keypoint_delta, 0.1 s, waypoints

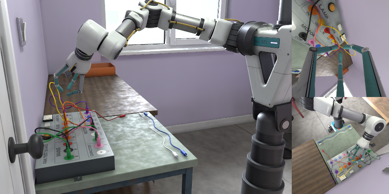R -310 258 958, -48 74 47, -58 -67 46, 21, tips 0 -17 200, 15 8 200, -15 8 200. Base. Camera 474, 0 29 96, 100 1 0

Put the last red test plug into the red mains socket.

R510416532516507494514519487t500500499i500500500m500500500 B500499500
